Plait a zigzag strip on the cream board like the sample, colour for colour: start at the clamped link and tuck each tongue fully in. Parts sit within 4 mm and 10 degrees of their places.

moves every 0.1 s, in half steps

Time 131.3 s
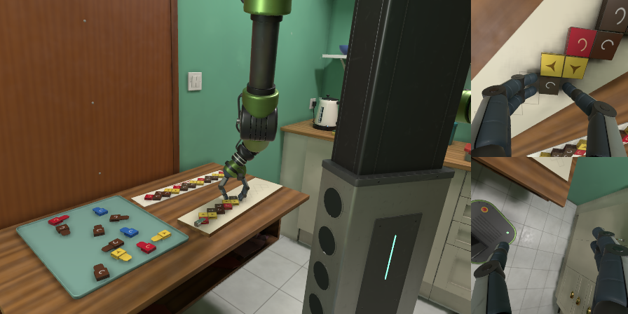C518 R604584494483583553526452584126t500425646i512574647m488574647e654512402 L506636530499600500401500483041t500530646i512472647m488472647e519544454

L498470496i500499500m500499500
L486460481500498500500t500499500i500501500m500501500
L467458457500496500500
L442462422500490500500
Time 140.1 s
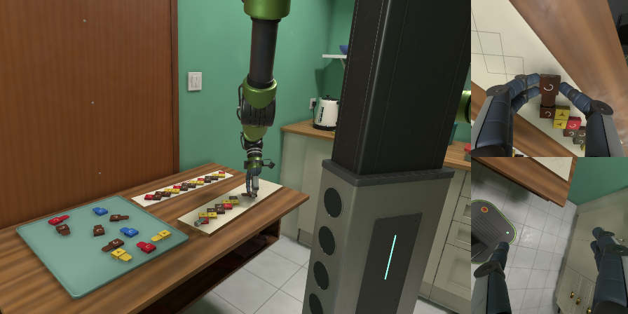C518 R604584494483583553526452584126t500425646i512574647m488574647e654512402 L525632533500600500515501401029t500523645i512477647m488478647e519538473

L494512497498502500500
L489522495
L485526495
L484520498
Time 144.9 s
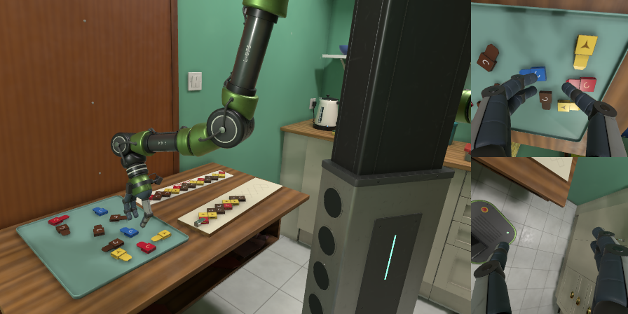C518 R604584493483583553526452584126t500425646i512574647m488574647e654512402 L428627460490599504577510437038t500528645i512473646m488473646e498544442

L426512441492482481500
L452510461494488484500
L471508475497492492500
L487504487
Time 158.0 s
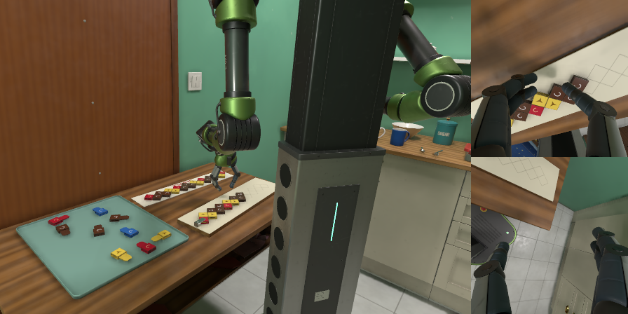C518 R585591530483583553526452584126t500425646i512574647m488574647e635520438 L494627535501600500590499543039t500529645i512473647m488473646e507550449

L380498466498442502500
L376500465498442502500
L372500463498442502500
L365500462500440502500
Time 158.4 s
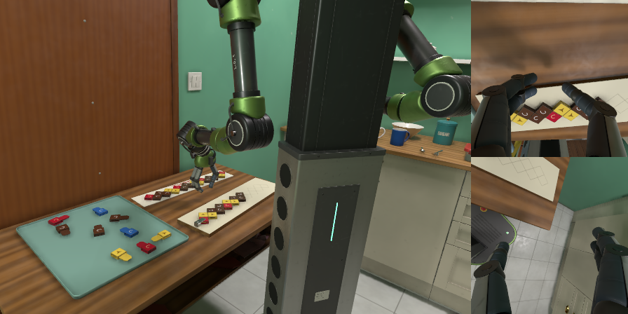C518 R585591530483583553526452584126t500425646i512574647m488574647e635520438 L477627530501600500575499567039t500529645i512473647m488473646e514550452

L359500458500436502500
L353500455500432502500
L346502450498430502500
L342500446498430502500
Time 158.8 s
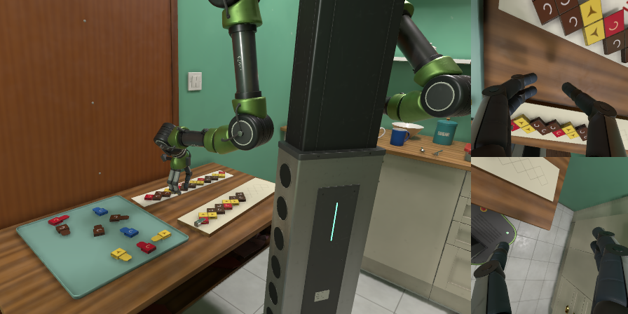C518 R585591530483583553526452584126t500425646i512574647m488574647e635520438 L451627522501600501542499591039t500529645i512473647m488473646e514551461

L341500442498430502500
L341500440498428502500
L341500438498428502500
L343500438498428500500
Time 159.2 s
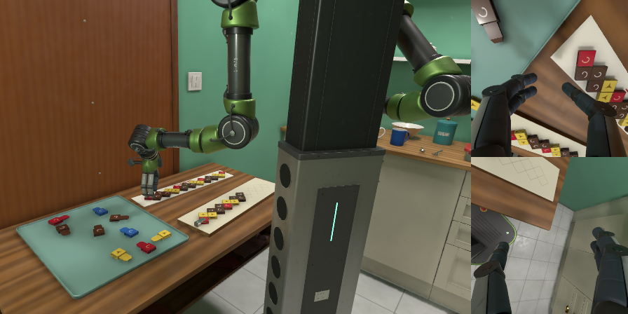C518 R585591530483583553526452584126t500425646i512574647m488574647e635520438 L425627512500600501503499600039t500529645i512473647m488473646e505553469

L343500436498430500500
L344500434498430502500
L344500432498430502500
L348498429498430502500
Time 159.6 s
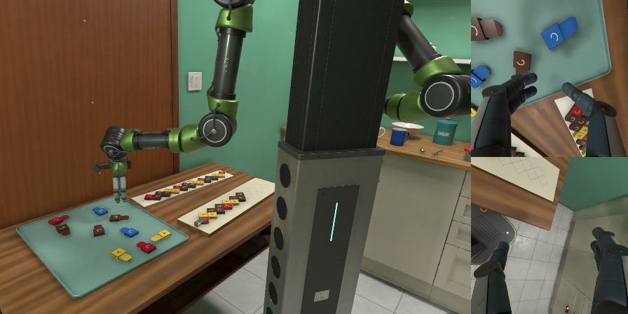C518 R585591530483583553526452584126t500425646i512574647m488574647e635520438 L400627502501600500464500593039t500529645i512473647m488473646e489553472

L348498427500430502500
L350498425500430502500
L351502423498430502500
L362504426498434502500
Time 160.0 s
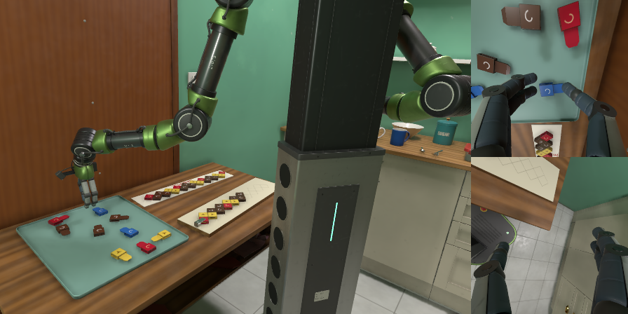C518 R585591530483583553526452584126t500425646i512574647m488574647e635520438 L375627489501600501430500572039t500529645i512473647m488473646e470549472

L381506434498442502500
L408506449498454502500
L440508464498468502500
L466506479498482502500
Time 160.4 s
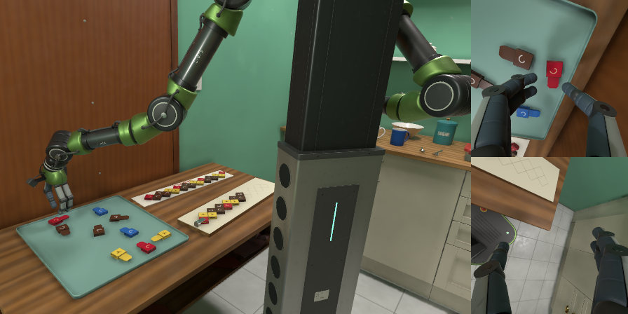C518 R584591530483583553526451584126t500425646i512574647m488574647e635520438 L358629480500600500413500549039t500529645i512473647m488473646e454542471

hold
hold
hold
L502498500500500500500
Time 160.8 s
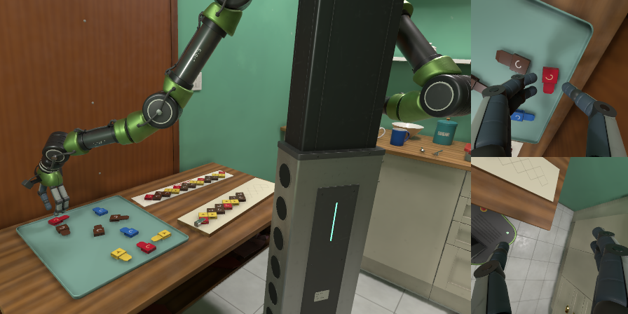C518 R585591530483583553526452584126t500425646i512574647m488574647e634520438 L356629478500600500411500545039t500529645i512473647m488473646e451541471

hold
L502502500
L500520502500502500500
L498540502
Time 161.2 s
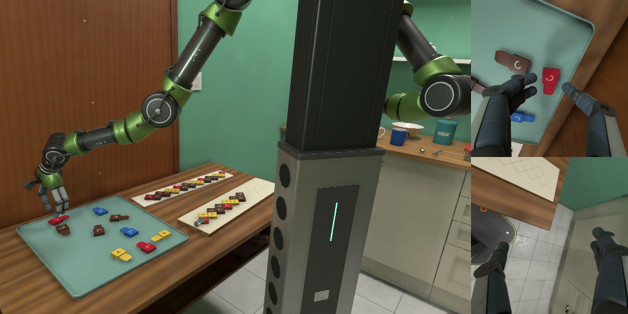C518 R584591530483583553526452584126t500425646i512574647m488574647e635520438 L356631478500600500411500546039t500529645i512473647m488473646e451540471

L498548502
L500546502500502500500
L502534500
L502522500
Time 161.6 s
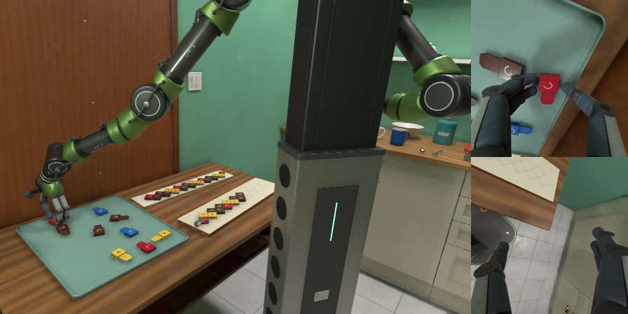C518 R584591530483583553526451584126t500425646i512574647m488574647e635520438 L355639479500600500412500547039t500529645i512473647m488473646e443536471

hold
hold
L504502500
Lt500496500i500504500m500504500
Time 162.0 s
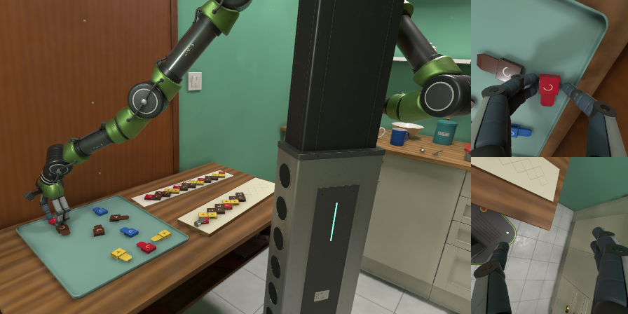C518 R585591530483583553526452584126t500425646i512574647m488574647e634520438 L355639479500600500412500547039t500529645i512473646m488473646e442534471

Lt500495500i500505500m500505500
hold
Lt500495500i500505500m500505500
Lt500499500i500501500m500501500
Lt500495499i500503499m500503499
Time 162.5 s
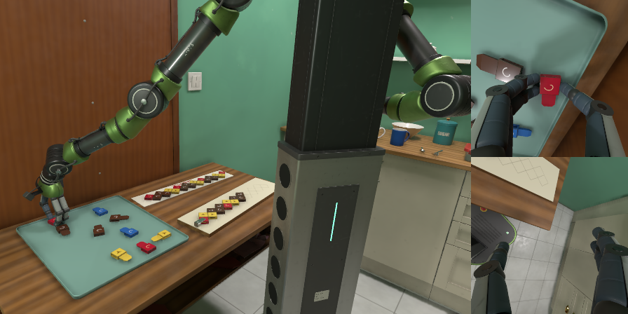C518 R585591530483583553526452584126t500425646i512574647m488574647e635520438 L355639479500600500412500547030t500524646i512477647m488478647e441534471

Lt500495498i500503499m500503499
Lt500494498i500504499m500504499
hold
Lt500495499
hold
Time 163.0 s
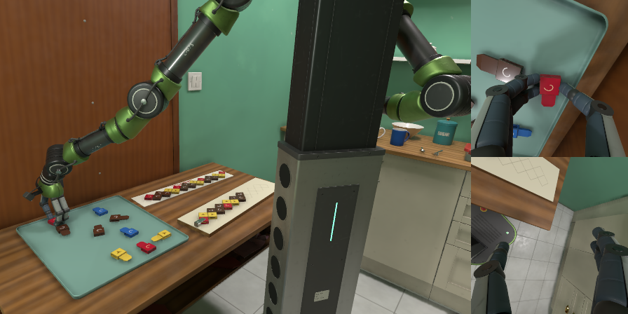C518 R585591530483583553526452584126t500425646i512574647m488574647e635520438 L355640479500600500412500547029t500523645i512478646m488478646e441534471

hold
R502494500 L504496502e500496500
R502482500e500482500 L504484502e500482500
R502466500e500466500 L504468502e500466500
R502458500e500458500 L502456500e498456500
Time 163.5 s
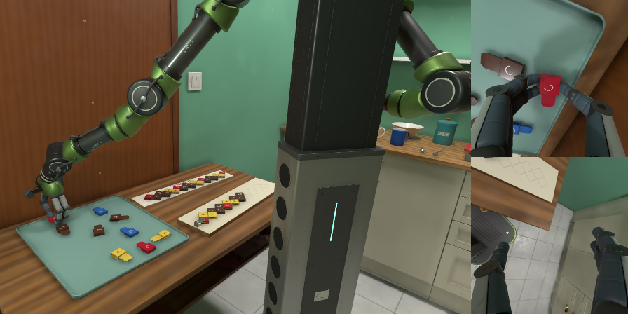C518 R584587530483583553526451584126t500425646i512574647m488574647e635517438 L355637479500600500412500547029t500523645i512477646m488478646e441532471

R502462500e500462500 L502458500e498460500
Le498474500
L502486500
hold
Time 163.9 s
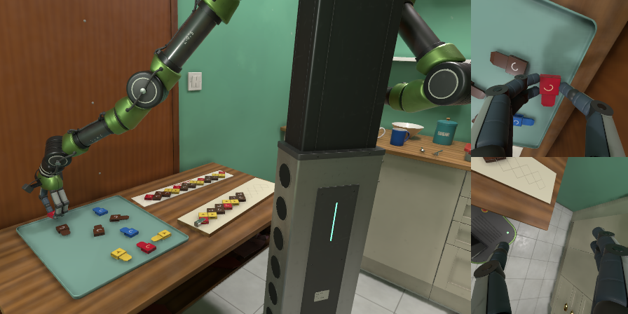C518 R584584530483583553526452584126t500425646i512574647m488574647e635512439 L355633479500600500412500547029t500523645i512477646m488478646e441527471

hold
hold
hold
L506492501500502500500
R504500502 L513486505500506500500
